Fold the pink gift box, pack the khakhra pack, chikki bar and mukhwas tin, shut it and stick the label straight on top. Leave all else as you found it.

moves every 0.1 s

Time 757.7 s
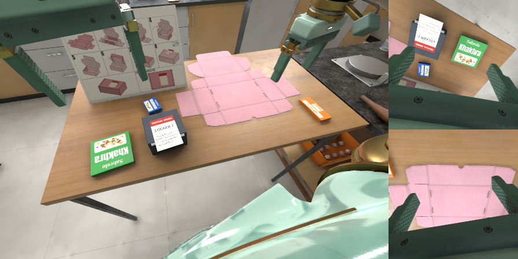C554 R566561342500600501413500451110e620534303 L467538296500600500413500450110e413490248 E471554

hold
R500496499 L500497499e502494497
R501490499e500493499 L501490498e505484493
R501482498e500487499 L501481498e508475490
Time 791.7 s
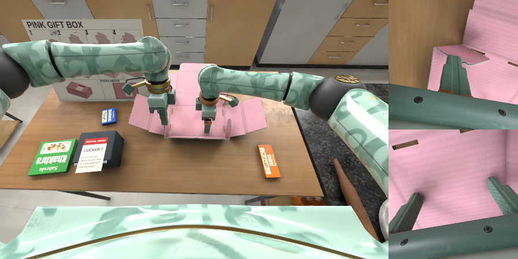C560 R513633337500600501499501400099e576562305 L475612321500596471500529596000e413545304 E500560

L499513513
L498512507
L498505496
L498496486
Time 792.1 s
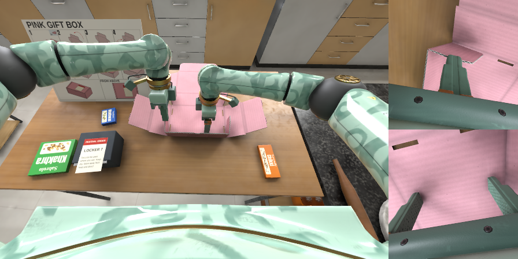C560 R513633337500600501499501400099e576562305 L475613325500596472500528596000e414546304 E500560

L499488480
L500482484501500500500
L500481511506500500500
L500484539511500500500
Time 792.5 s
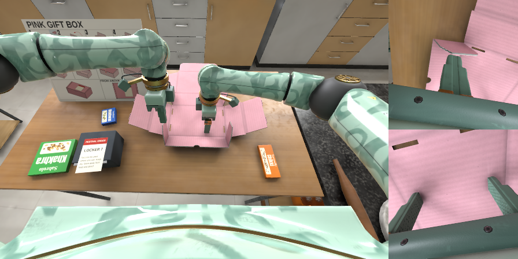C560 R513633337500600501499501400099e576562305 L475606321500597476500524597000e411541303 E500560

L501491555513500500500
L501497560513500500500
L501502562512500500500
L501507562511500500500
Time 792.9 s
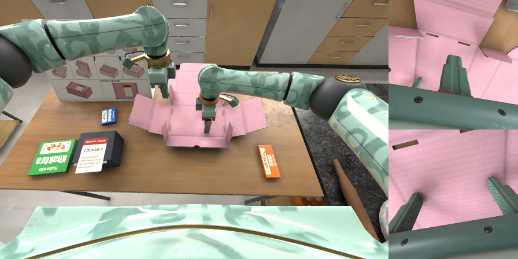C560 R513633337500600501499501400099e576562305 L475604346500600494500506600000e418541306 E500560

L501510562510500500500
L501513561510500500500
L501521553509500500500
L501530543507500500500
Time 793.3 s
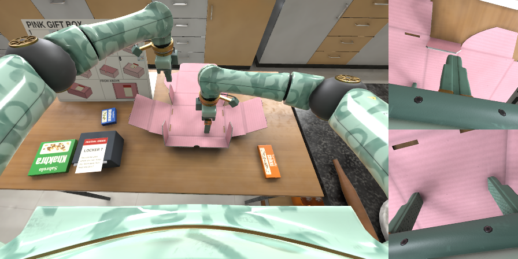C560 R513633337500600501499501400099e576562305 L475610371500600506500494600000e435547308 E500560

L501535523505500500500
L500536504
L499527497
L500515495
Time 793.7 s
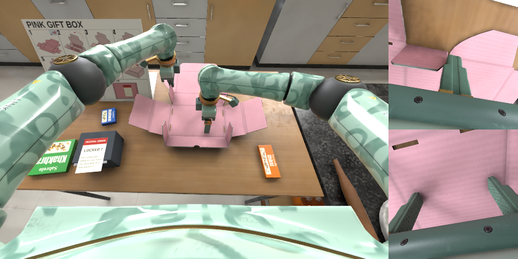C560 R513633337500600501499501400099e576562305 L475623376500599511500489599000e444554307 E500560

L501505494501500500500
L501502492501500500500
L501498490502500500500e477496500
L501493489504501500500e473493500
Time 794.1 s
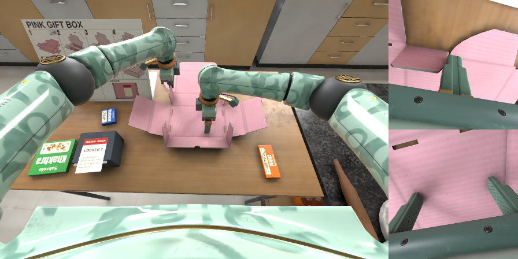C560 R513633337500600501500501400099e576562305 L474622375500599514499486599000e436553307 E500560

L501491486505501499500e471492499
L501490483505500499500e471492497
L501490481505500499500
L501490480506500500500
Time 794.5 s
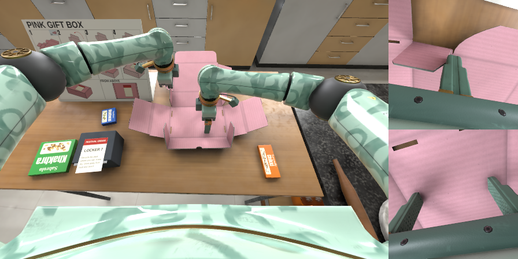C560 R513633337500600501501501400099e576562305 L475617369500597525500475597000e424550306 E500560

R501508500 L501492479506500500500
L500494478506500499500
L500497477506501499500
L500500477506501500500
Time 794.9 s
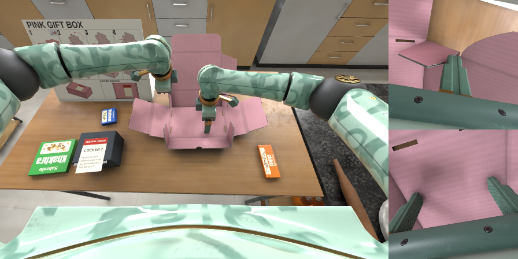C560 R513633337500600501501501400099e576562305 L475613360500593537500463593000e414547303 E500560

L500503477506500500500
L500506478506500500500
L500509480505500500500
L500511483504500500500
